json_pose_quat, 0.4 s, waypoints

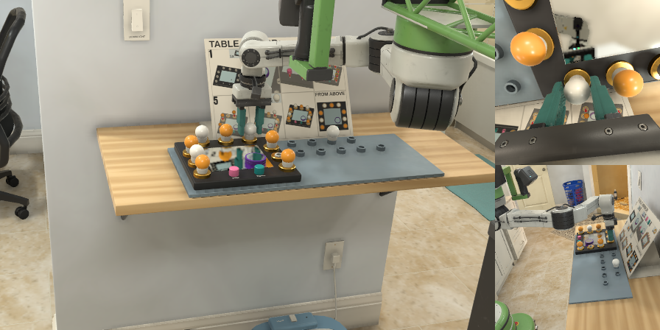R 901 149 67, 0 0 -100, 0 100 0, 39. Base. Camera -710 668 730, 87 -28 -41, -28 -96 5
{"arm": {"position": [0.901, 0.149, 0.067], "rotation": [0.000, 0.001, -1.000, 0.001], "gripper": 0.039}, "base": [0.000, 0.000, 0.000]}

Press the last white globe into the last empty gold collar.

{"arm": {"position": [0.901, 0.148, 0.080], "rotation": [0.001, 0.001, -1.000, 0.001], "gripper": 0.044}}
